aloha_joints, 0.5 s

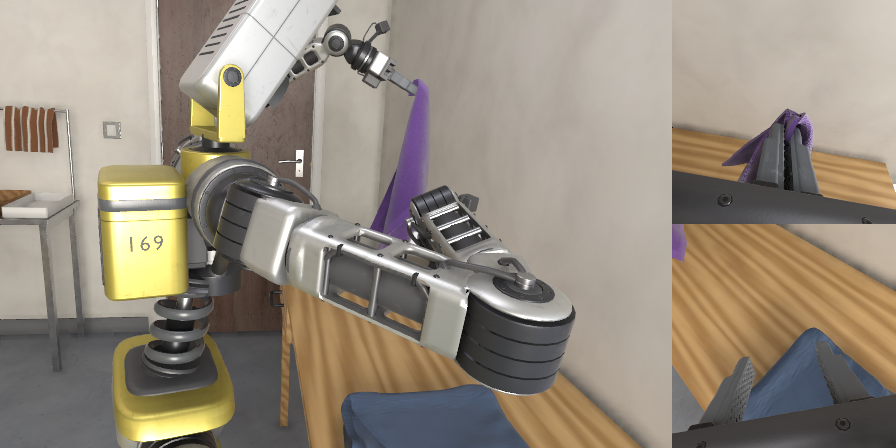R joints 74 63 -72 137 -117 63 -143, 409 -120 1063, 52 43 -74, 64 -77 1, 60. L joints 136 59 -97 92 94 -62 21, 548 279 1392, 85 -25 -47, -28 -96 0, 3. Torso joints 462. Base. Camera -102 -776 1363, 40 89 -24, 92 -40 5
[2.368, 1.030, -1.696, 1.600, 1.647, -1.091, 0.373, 0.03, 1.295, 1.094, -1.261, 2.392, -2.040, 1.096, -2.489, 0.54, 0.462, 0.000, 0.000, 0.000]

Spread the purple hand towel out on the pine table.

[2.365, 1.023, -1.694, 1.594, 1.650, -1.090, 0.370, 0.01, 1.294, 1.100, -1.260, 2.394, -2.037, 1.093, -2.492, 0.54, 0.462, 0.000, 0.000, -0.232]
